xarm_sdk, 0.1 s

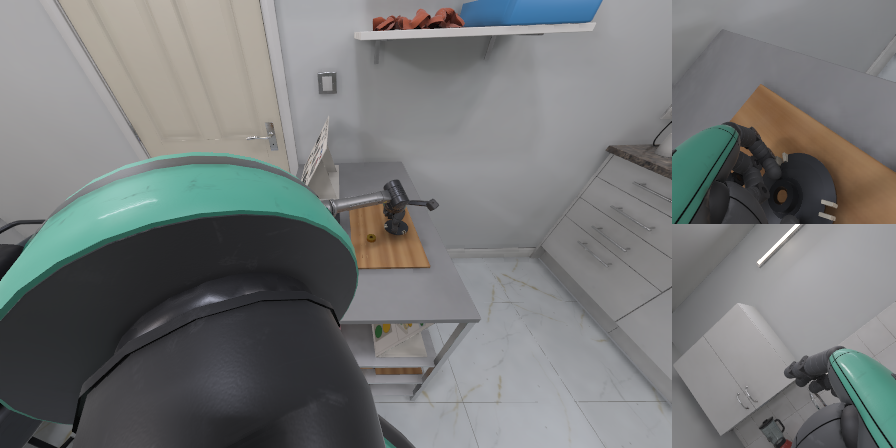R 510 -246 642, 82 57 4, 51 -76 40, 96, tips 15 -12 123, 21 106 124, 4 106 125, -13 107 122, -28 104 102. L 509 533 30, -2 0 -100, -72 -70 1, 20, tips 17 -22 106, 17 -71 107, 6 -43 74, -10 -40 66, -21 -39 60. Base. Head 63 40. Camera 53 76 568, 33 69 -65, 89 -45 -3
right.set_servo_cartesian([510.1, -246.1, 642.2, 84.7, -66.2, 129.6])
right.set_gripper_position(850)
right.move_thumb(15.0, -12.0, 123.1)
right.move_index(21.1, 105.6, 124.2)
right.move_middle(3.9, 106.3, 125.3)
right.move_ring(-12.5, 106.7, 121.6)
right.move_little(-28.1, 104.4, 102.2)
left.set_servo_cartesian([509.0, 533.3, 30.0, 179.2, 0.6, -45.9])
left.set_gripper_position(178)
left.move_thumb(16.8, -22.2, 106.2)
left.move_index(16.9, -71.3, 107.4)
left.move_middle(6.4, -43.2, 74.4)
left.move_ring(-9.6, -40.2, 66.2)
left.move_little(-21.4, -39.3, 59.8)
base.move(0.0, 0.0, 0.0)
head.move(63.2, 39.5)

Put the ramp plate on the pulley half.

right.set_servo_cartesian([510.5, -245.7, 642.1, 84.8, -66.2, 129.6])
left.set_servo_cartesian([509.2, 533.8, 29.9, 179.2, 0.6, -45.9])
left.set_gripper_position(171)
left.move_thumb(16.8, -23.7, 106.2)
left.move_index(16.9, -71.0, 107.2)
left.move_ring(-9.5, -40.2, 65.6)
left.move_little(-21.1, -39.3, 59.8)
base.move(0.1, -0.1, 0.0)
